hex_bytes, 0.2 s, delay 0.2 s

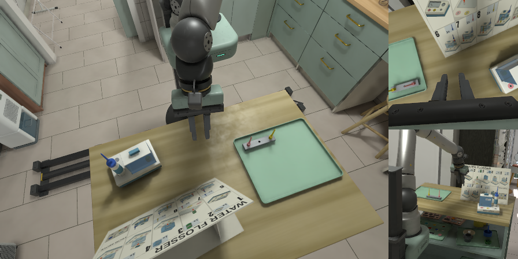R -6 447 250, 5 93 -38, -99 1 -11, 21. Base. Camera 605, -4 86 51, 100 5 0

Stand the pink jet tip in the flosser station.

79C5B68C0857800712CE5800800800
